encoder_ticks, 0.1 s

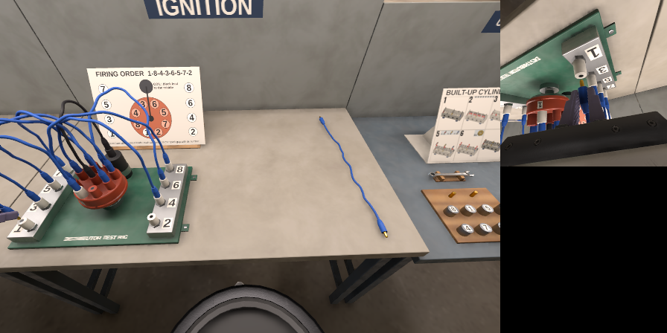R joints -97 75 63 52 -100 -82 65, 572 613 125, 66 -17 -74, 25 97 0, 15. Torso joints 663. Base. Head -2 47. Camera 250 -2 634, 68 -2 -73, -3 -100 0
942,2896,2768,2640,914,1115,2789,15,663,0,0,2048,2029,2583

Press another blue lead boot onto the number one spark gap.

938,2885,2764,2643,912,1122,2798,0,663,0,0,2048,2029,2583
